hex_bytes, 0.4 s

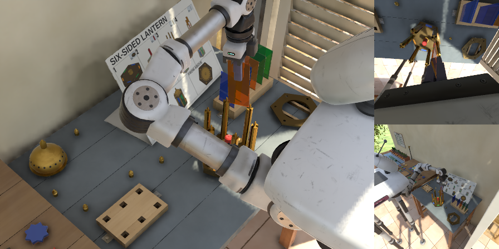R 144 837 987, 8 100 -4, 40 0 92, 2. Base. Camera 1123, 1 72 69, 100 -1 0

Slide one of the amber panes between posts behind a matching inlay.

81680084E7F3824803FFF800800800
